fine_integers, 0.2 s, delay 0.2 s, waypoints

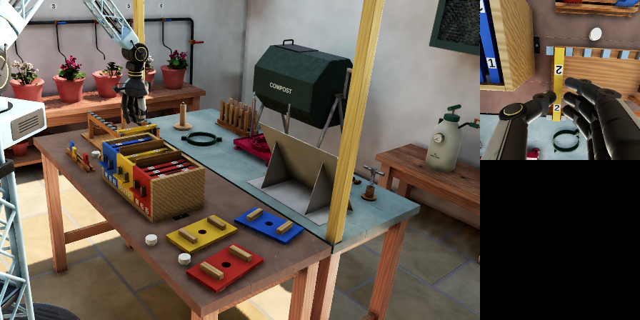R 751 -127 186, 0 0 -100, 61 80 0, 13, tips 0 -19 176, 30 17 178, 0 17 178, -30 17 178. Base. Camera -967 -969 832, 90 20 -40, 25 -97 7
75064,-12729,18598,10037,29756,-1,1278,0,-1926,17555,3034,1702,17800,0,1682,17817,-3034,1708,17784,0,0,0

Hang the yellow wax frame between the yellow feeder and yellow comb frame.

75067,-12811,16639,10030,29712,-1,1335,0,-1948,17586,3034,1681,17791,0,1668,17838,-3034,1698,17789,17,0,6
